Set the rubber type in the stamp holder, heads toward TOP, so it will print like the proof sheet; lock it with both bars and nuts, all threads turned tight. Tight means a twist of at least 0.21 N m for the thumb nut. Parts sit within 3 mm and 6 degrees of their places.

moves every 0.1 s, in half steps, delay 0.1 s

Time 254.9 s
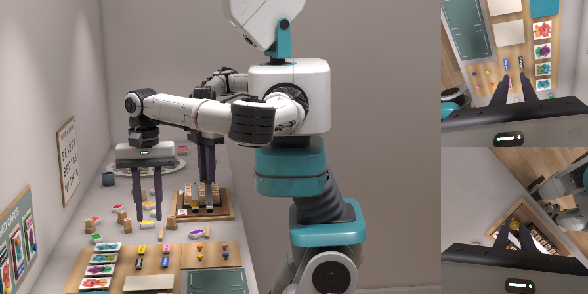C513 R484641746500600500546500411026e500572819 L455624610500600500400500495031e514561563

R502500501500610500500
R502500499500610500500
R502500499498610499500
R502500499498610499500e502498501
R502500499498610499500
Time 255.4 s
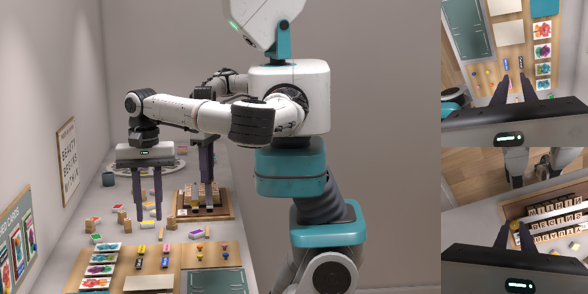C513 R484641746500600500454500411026e501574819 L455624610500600500400500495031e514561563

R501500498498606499510
R501500496498586499509
R501500496500562500500
R501500496500532500500
hold
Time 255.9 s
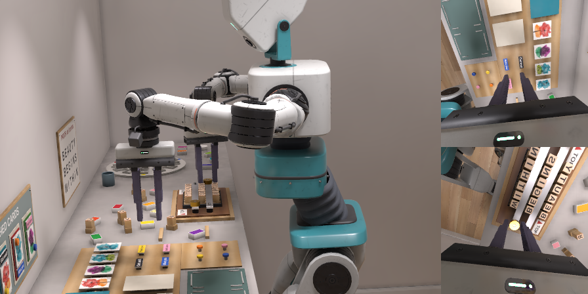C513 R484641746500600500402500478035e500574819 L455624610500600500400500495031e514561563

hold
hold
hold
R500500500500478500500
R499500502500452500500
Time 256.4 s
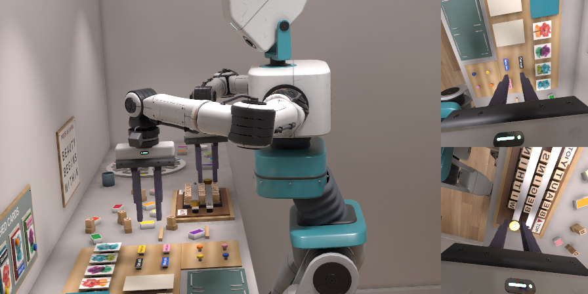C513 R484641746500600500402500480035e500574819 L455624610500600500400500495031e514561563

R499500502500426500500
R500500500500406500500e500492500
R500500500500398500500
R498500499500396500500
R500500500500396500500
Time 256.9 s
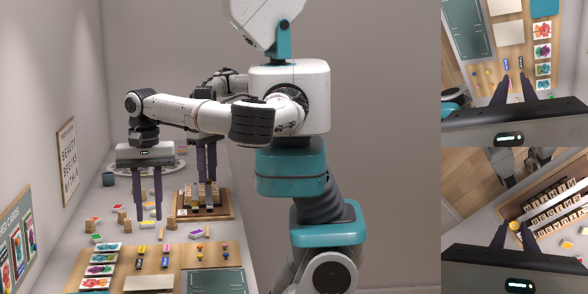C513 R484641746500600500456500410035e501573819 L455624610500600500400500495031e514561563

R500500500500396500500e500494500
R500500500500396500500
R500500500500396500500
R502500501502394501500
R500500500502394501500
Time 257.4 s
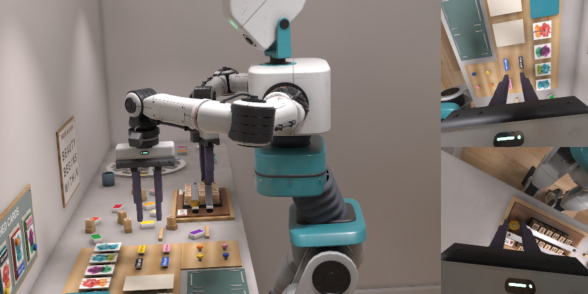C513 R484641746500600500553500415035e501573819 L455624610500600500400500495031e514560563

R500500500500396500500e499492498
R500500500500396500500
R500500500500396500500
R500500500500396500500
R500500500500396500500
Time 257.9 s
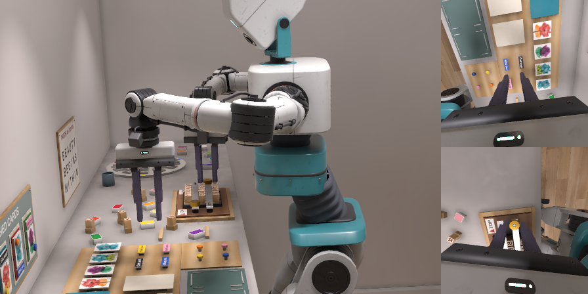C513 R484641746500600500600500499035e500572819 L455624610500600500400500495031e514560563

R500500500500396500500e498490499
R500500500500396500500
R500498500500398500481
R500498500500418500500
R500500500499446502500
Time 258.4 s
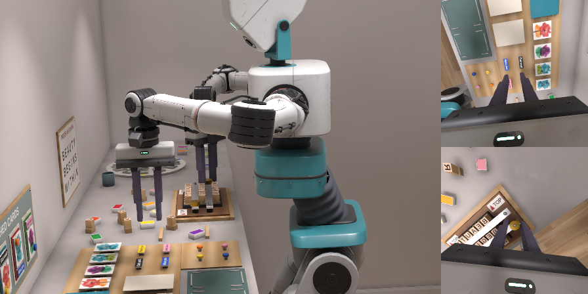C513 R484641746500600500565500576035e500571819 L455624610500600500400500495031e514561563

R500500500499492502500
R500500500500538500500
R500500500500578500500
R500500500500602500500e499500498
R500500500500610500500
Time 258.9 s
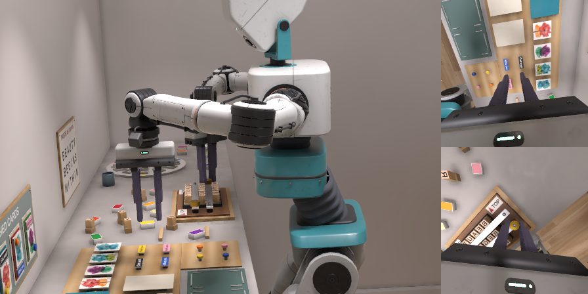C513 R484641746500600500588500547025e500571819 L455624610500600500400500495031e514560563

R500500500500612500500
R500500500500612500500e499498502
R500500500500612500500
R500500500500612500500
R500500500500610500500
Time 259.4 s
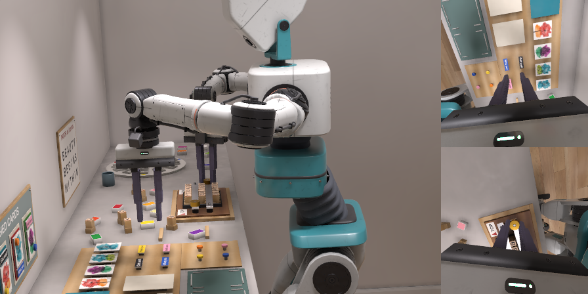C513 R484641746500600501589500454025e500571819 L455624610500600500400500495031e514561563

R500500500500602500500
R500500500500594500500
R500500500500588500500e501496502
R500500500500584500500
R500500500500580500500
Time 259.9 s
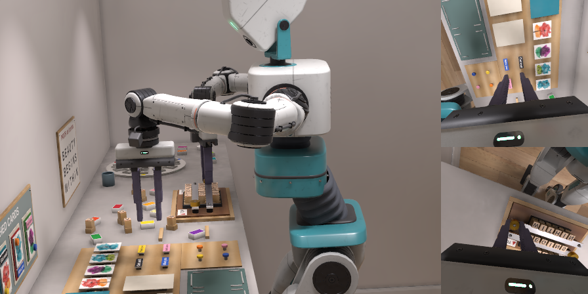C513 R484641746500600500517500401025e500573819 L455624610500600500400500495031e514561563

R500500500500580500500
R500500500500580500500
R500500500500578500500
R500500500499578502500
R500500500499578502500e503498503
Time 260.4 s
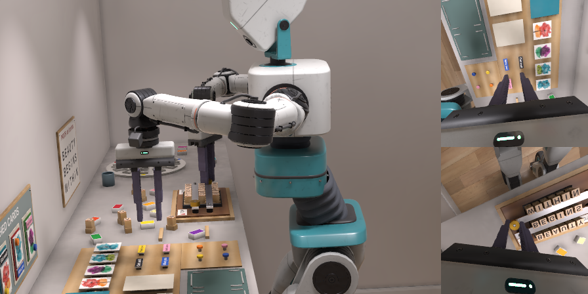C513 R484641746500600500445500416026e500574819 L455624610500600500400500495031e514561563

R500500500500578500500
R500500500500578500500
R500500500498572499500
R500500500498562499500
R500500500500538500500
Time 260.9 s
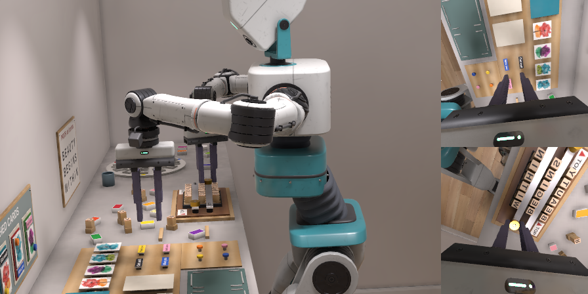C513 R484641746500600499404500472027e501574819 L455624610500600500400500495031e514561563

hold
hold
R501500498500500500517
hold
hold
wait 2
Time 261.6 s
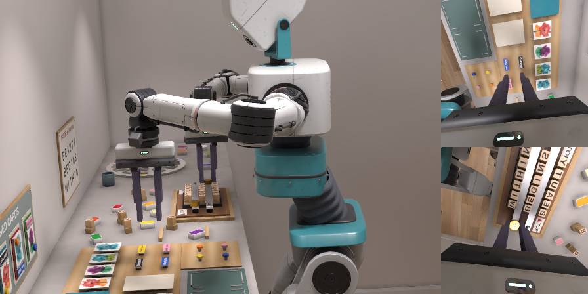C513 R484641746500600500401500483033e501575819 L455624610500600500400500495031e514561563

hold
hold
R499492502
R499480502
R499454510
R496434526
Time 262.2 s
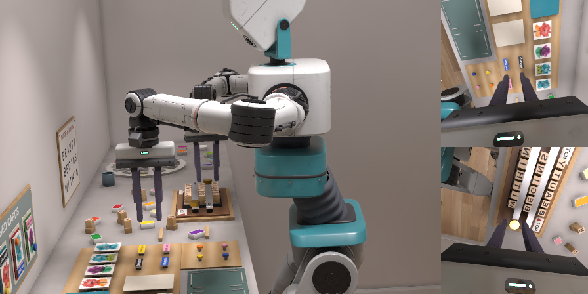C513 R484639746500600500401500483042e501574819 L455624610500600500400500495031e514561563

R490434555
R483444585
R478466608
R476488620
R475500624
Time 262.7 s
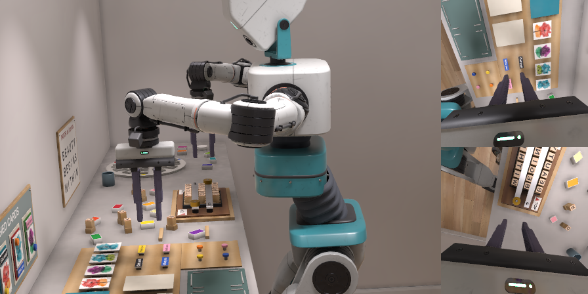C513 R480624764500600499401500483042e518568829 L455624610500600500400500495031e514561563

R475502624
R479502611
R483500591
R488500559
R493502529
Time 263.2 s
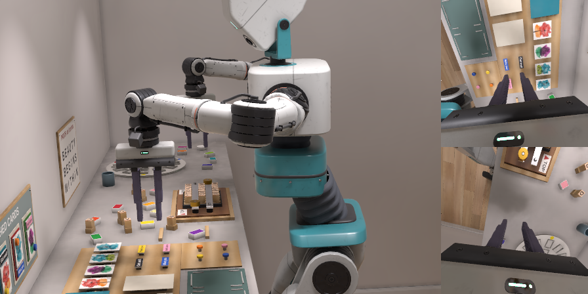C513 R474624795500600499401500483042e538568834 L455624610500600500400500495031e514561563

R497502511
hold
R500500500502500501500
hold
hold
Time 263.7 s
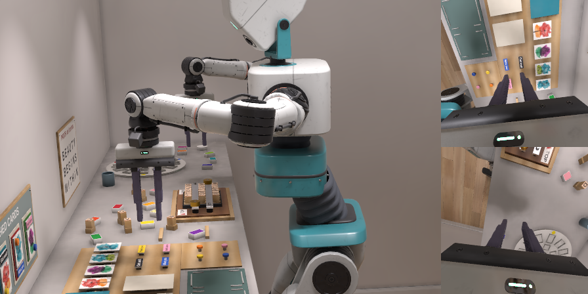C513 R474624799500600500401500483042e539568834 L455624610500600500400500495031e514561563

hold
hold
hold
hold
hold
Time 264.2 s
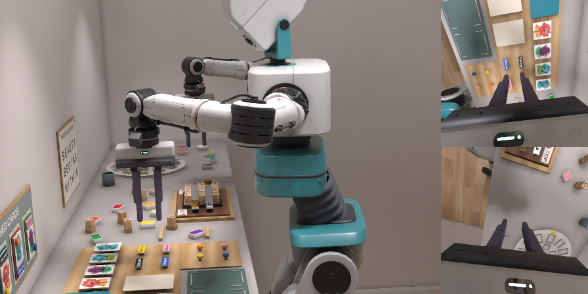C513 R474624799500600500401500483042e539568834 L455624610500600500400500495031e514561563

hold
hold
hold
